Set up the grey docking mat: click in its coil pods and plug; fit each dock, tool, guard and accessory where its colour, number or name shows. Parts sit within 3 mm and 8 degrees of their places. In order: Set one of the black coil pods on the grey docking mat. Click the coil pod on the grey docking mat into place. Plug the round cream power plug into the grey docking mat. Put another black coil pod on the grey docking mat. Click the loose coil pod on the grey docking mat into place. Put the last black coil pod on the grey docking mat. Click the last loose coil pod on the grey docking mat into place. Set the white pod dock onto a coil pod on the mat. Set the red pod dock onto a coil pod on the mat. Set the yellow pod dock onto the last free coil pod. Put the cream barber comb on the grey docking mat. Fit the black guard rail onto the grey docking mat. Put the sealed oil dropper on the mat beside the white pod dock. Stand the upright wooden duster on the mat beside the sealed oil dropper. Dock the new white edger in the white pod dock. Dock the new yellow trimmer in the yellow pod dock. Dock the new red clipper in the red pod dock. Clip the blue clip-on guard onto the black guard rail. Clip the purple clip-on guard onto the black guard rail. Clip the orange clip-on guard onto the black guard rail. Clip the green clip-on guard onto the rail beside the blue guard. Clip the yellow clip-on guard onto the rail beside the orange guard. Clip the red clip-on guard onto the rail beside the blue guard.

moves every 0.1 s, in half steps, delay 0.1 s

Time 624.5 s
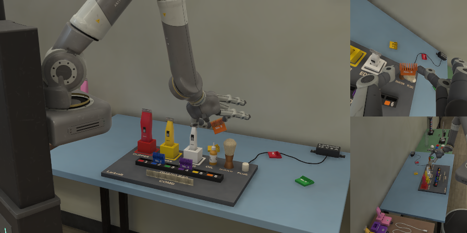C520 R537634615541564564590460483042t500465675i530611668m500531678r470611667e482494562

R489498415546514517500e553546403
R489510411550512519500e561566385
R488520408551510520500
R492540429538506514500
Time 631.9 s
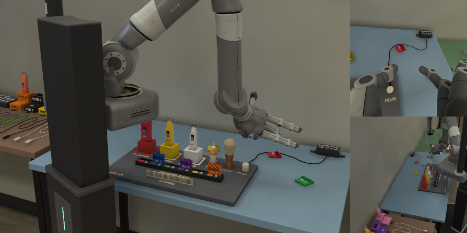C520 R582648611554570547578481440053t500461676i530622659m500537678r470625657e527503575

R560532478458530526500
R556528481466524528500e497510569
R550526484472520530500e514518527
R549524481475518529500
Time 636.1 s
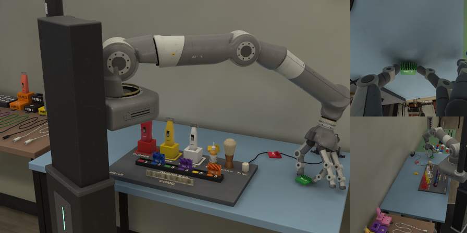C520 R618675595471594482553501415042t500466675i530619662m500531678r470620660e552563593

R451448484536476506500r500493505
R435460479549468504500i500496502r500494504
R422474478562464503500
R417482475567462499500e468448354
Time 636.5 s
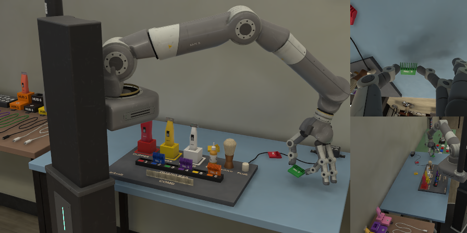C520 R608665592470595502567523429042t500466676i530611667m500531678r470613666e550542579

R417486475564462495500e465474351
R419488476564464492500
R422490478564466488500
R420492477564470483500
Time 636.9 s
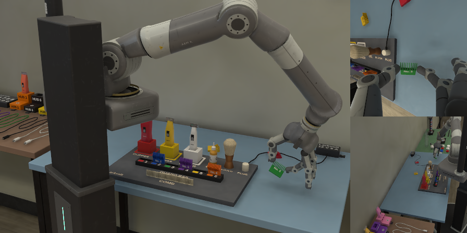C520 R590662588467587538584545470042t500466676i530610667m500531678r470611667e542534548

R419492476565470482500
R418492477567472478500
R416492476568476474500
R416498476568478469500e415596382
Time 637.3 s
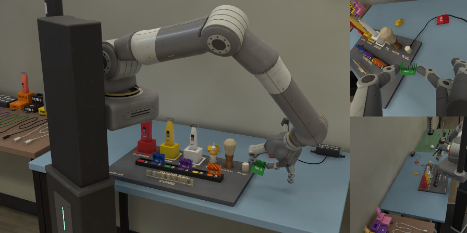C520 R572659584466566567593535512042t500466676i530610667m500531678r470611667e530542519

R418508477567482468500e415614398
R437528485551488478500e442604438
R469548493528494489500
R490552501
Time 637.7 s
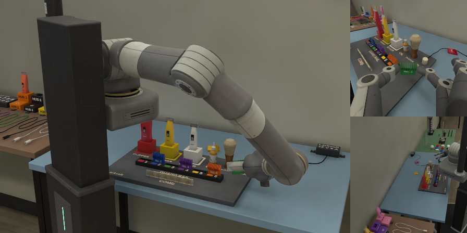C520 R555660579468537587594503534042t500466676i530610667m500531678r470611667e513563499

R497538501
R498520499
hold
hold
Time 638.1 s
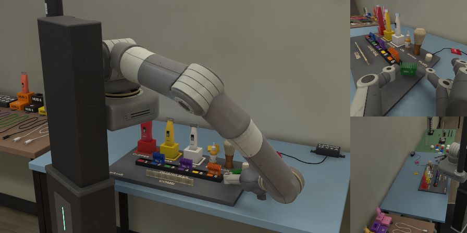C520 R554669579467534588594500535042t500466676i530610667m500531678r470611667e514572499

hold
hold
hold
R502500501
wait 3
Rt500501500m500498500
Rt500499500m500501500
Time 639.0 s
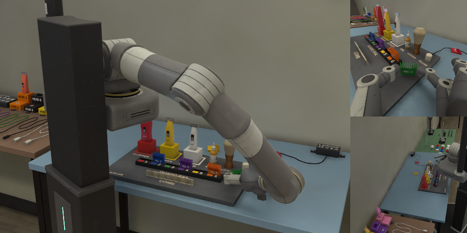C520 R554669579467534588594500535042t500466676i530610667m500531678r470611667e514572499

Rt500498500m500502500
Rt500497500m500503500
Rt500496500m500504500
Rt500496500i500505497r500505497
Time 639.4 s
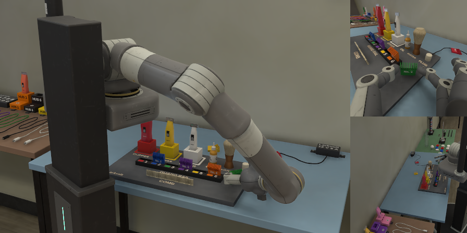C520 R554669579467534588594500535046t500464676i530610667m500533678r470611667e514572499

Ri500509494m500503500r500509494
Ri500510493r500510492
R500490500i500508493r500507494
R500478500i500506495r500505496
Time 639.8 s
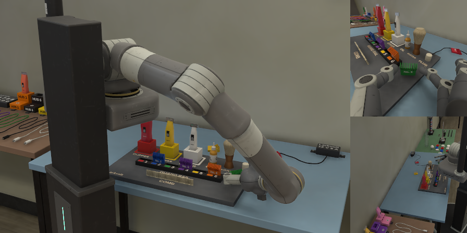C520 R554669579467534588594500535053t500461676i530618662m500537678r470619662e514572499

R500472500r500503497
R499472502
R500480500
R498492499r500503497
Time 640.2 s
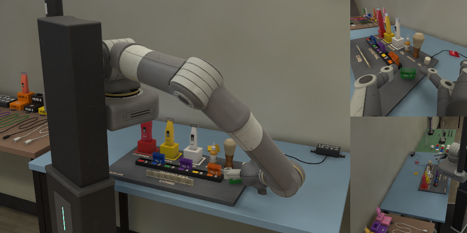C520 R554663579467534588594500535053t500460676i530624657m500537678r470621660e513567499

R500498500r500503497
Rr500503497
R500500500
Rr500503497
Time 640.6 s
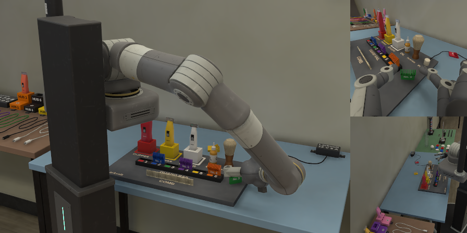C520 R554662579467534588594500535053t500460676i530624657m500537678r470618663e513566498

Rr500503497
hold
Rr500505496
Rr500506495
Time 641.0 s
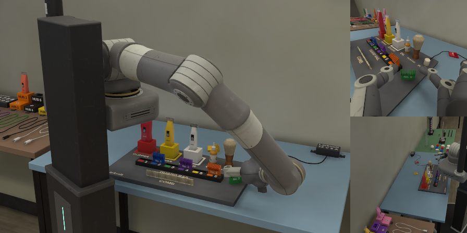C520 R554662579467534588594500535053t500460676i530624657m500537678r470616665e513566498

R500492500t500508500m500492500r500509492
R500480500496502502500t500512500m500488500
R499472502482508510500t500512500m500488500
R497472505464514520500t500502500m500498500r500504496
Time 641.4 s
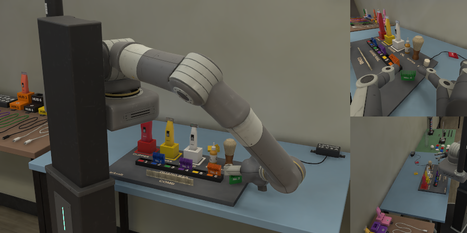C520 R554660579467535588594502534042t500466676i530624657m500531678r470620661e513564498

R496478507451522526500t500503499i500495504m500496499r500501499
R498484508444528526500t500501500i500501500m500499500r500504496
R498490508444532526500t500504499i500498502m500495499r500503498e514378565
R496494510442538525500i500495504r500501499e515384579
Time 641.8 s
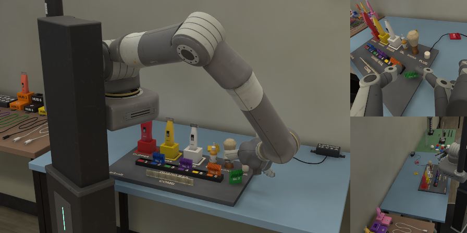C520 R554656580472558577595527514030t500471676i530622659m500525677r470620661e515539506

R496496510444542522500t500502501i500502499m500498501r500504496
R496494510446544519500t500501500i500502498m500499500r500502498
R495496509449546513500t500502500i500498501m500497500r500497502
R498496508453544508500t500501500i500502499m500498500r500502499
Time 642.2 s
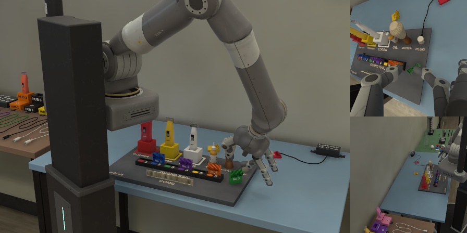C520 R553656582481582554586541469025t500474676i530623659m500522678r470623659e518515526

R498496508458540507500t500502499i500498502m500497499r500498502
R498498508463540503500t500501501i500504497m500502501r500504497
R498500508465538500500r500502498
R496500507468536499500t500500501e499470598
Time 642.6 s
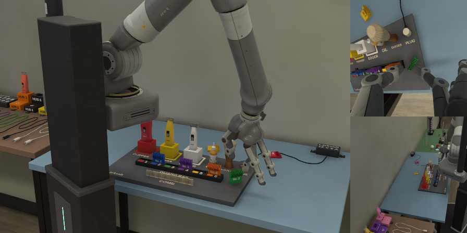C520 R553655583490595529567528431021t500475675i530622659m500520677r470623659e519500551

R498502508471534498500e497480585
R499504506473532495500e500486584
R497508505475530494500
R499522506482522496500e515510570
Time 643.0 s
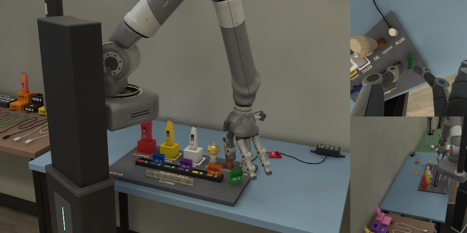C520 R552656583498600509546509412024t500475676i530625657m500522678r470624657e518495570

R498542503489510498500e530528542
R501548498
R500546500
R499538502
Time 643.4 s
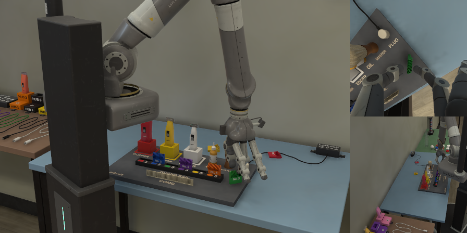C520 R553663584500600501536501407024t500475676i530625657m500522678r470625657e524499581

R500530500
R498518499
R498506499
hold
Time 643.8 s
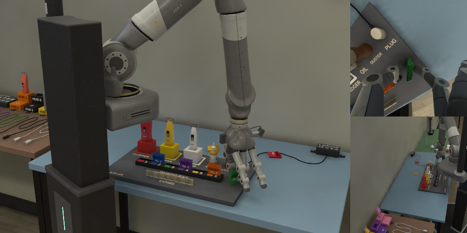C520 R553670584500600500536500407024t500475676i530625657m500522678r470625657e529505581

hold
Rt500506500m500494500
hold
Rt500506500m500494500
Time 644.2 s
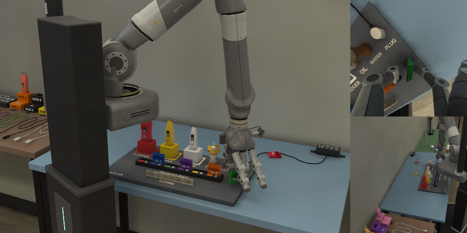C520 R552670584500600500537500407022t500476676i530625657m500521678r470625657e529505581

Rt500506500m500494500
Rt500506500m500494500
Rt500506500m500494500
Rt500502499m500497499
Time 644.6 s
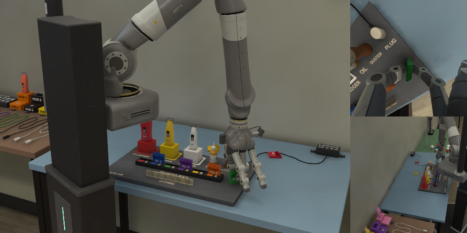C520 R552670584500600500537500407008t500483676i530625657m500514679r470625657e529505581

Rt500504498i500497503m500493496r500495504
R500494500i500493506r500493506
R500478500t500506498i500492507m500492497r500492506
R500456500500502500500i500493505r500492506
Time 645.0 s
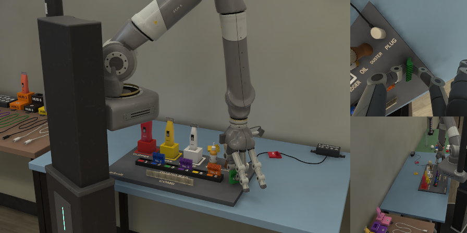C520 R552670584500600500537500407005t500484676i530622659m500513678r470621660e528504581

R500428500i500495504r500492506
R500420500i500496503r500494504
R500436500t500505498i500494504r500493504
R500462500i500496502r500494504
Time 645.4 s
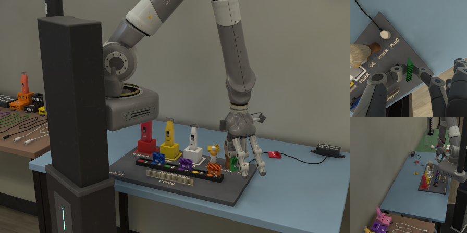C520 R552656584501600500536500407005t500485676i530615665m500513678r470611667e517494581

R502484501i500497502
Ri500496502
Ri500495503
hold
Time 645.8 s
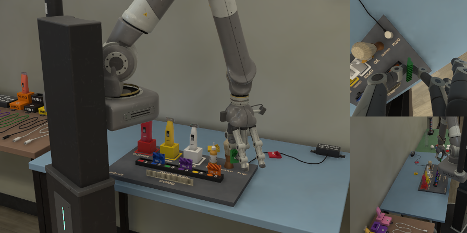C520 R552651584500600500536500407005t500485676i530610669m500513678r470606671e513491580

hold
hold
B494500505
B481500516
B465499529
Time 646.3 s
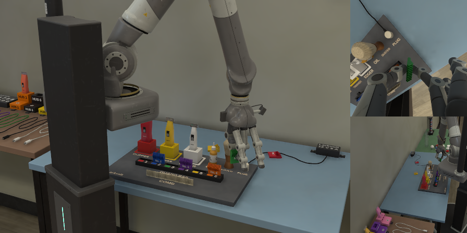C520 R552651584500600500536500407005t500485676i530606671m500513678r470606671e512491580

B453498538
B447498543
R500500500 B446498542
B452498538
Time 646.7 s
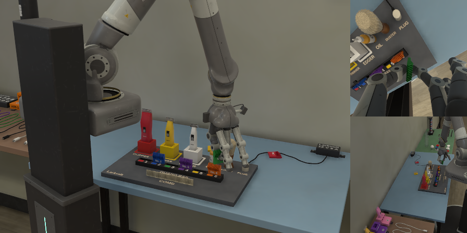C520 R535651583500600500546500411005t500485676i530606671m500513678r470606671e497491574

B462499531
B475499519
B490500508
R503502499
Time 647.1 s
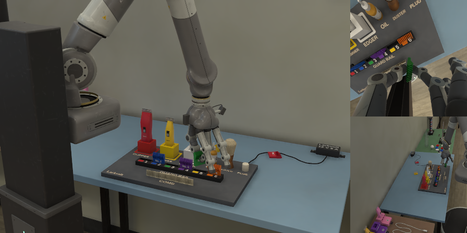C520 R520650579500600501554500416005t500485676i530606671m500513678r470606671e483491568

hold
R500500500
hold
hold
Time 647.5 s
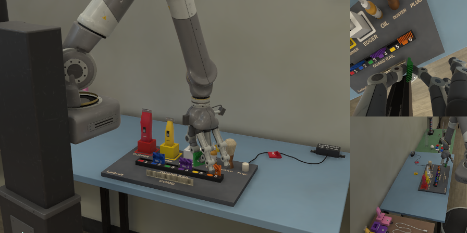C520 R521651579500600501555500416005t500485676i530606671m500513678r470606671e483491567

R502498501
R499484502500502500500
R492472509500510500500
R472470537501534503500
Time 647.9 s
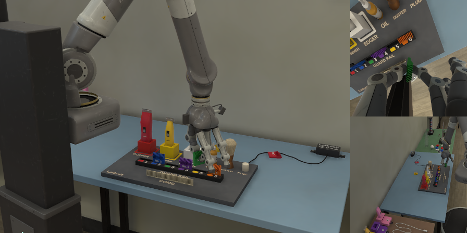C520 R521649579500600501554500416005t500485676i530606671m500513678r470606671e482490567

R451476568501560506500
R439494587500576507500
R435514594500582507500
R434530591499584506500
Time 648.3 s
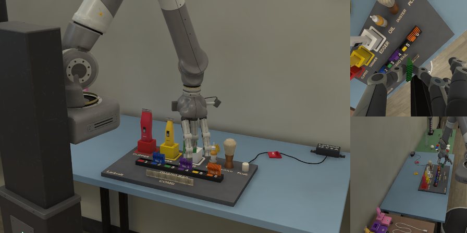C520 R511645592497600502516502401005t500485676i530606671m500513678r470606671e473487576

R440544583499576506500
R459560555500550504500
R483568524501522503500
R498558508502508501500
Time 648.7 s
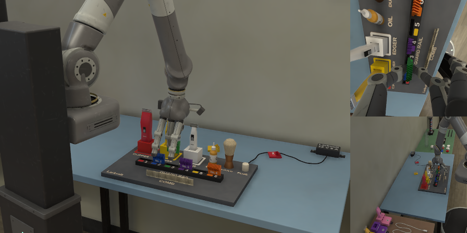C520 R498654610494600502463500407005t500485676i530606671m500513678r470606671e472493593

R502540501
R498520499
hold
hold
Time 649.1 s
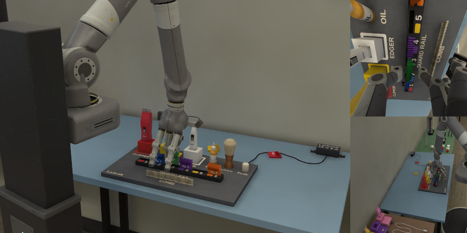C520 R498664611494600503459500409005t500485676i530606671m500513678r470606671e480500596

hold
hold
R500506500504500498500
R498512499507500497500
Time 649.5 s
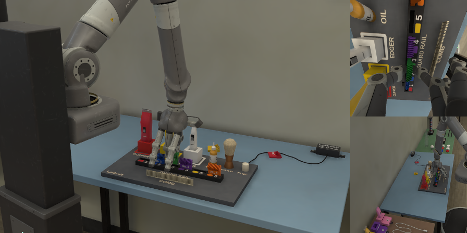C520 R498664611494600504459501409005t500485676i530606671m500513678r470606671e480499596

R501510498
R503508499503500499500
R502506501499500497500
R501504498498500496500
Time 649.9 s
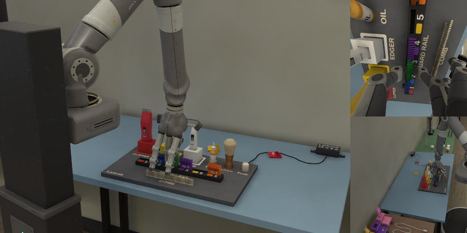C520 R498667610496600506459504409005t500485676i530606671m500513678r470606671e484501592

R498504499499500494500
R497506501499500494500
R496508502497500493500
R496510502497500493500
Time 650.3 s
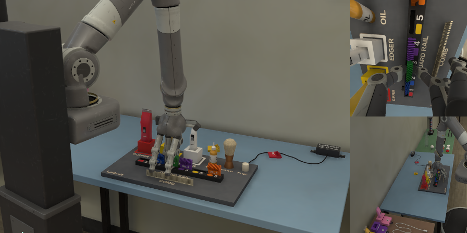C520 R498668610500600505460504409005t500485676i530606671m500513678r470606671e484501595

R497508501499500494500
hold
hold
hold
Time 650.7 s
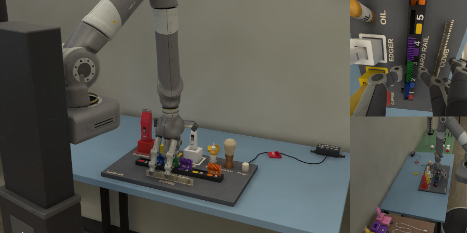C520 R498669611503600504460505409005t500485676i530606671m500513678r470606671e483503597

hold
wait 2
R498502499
hold
hold
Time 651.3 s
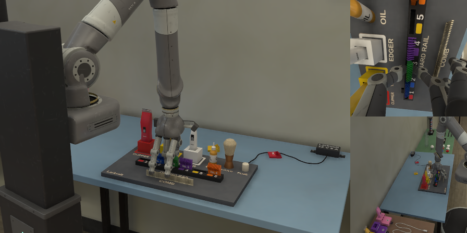C520 R498669611503600504460505409005t500485676i530606671m500513678r470606671e483503597

R500500500
hold
Rt500502499m500496499
Rt500499500m500499500
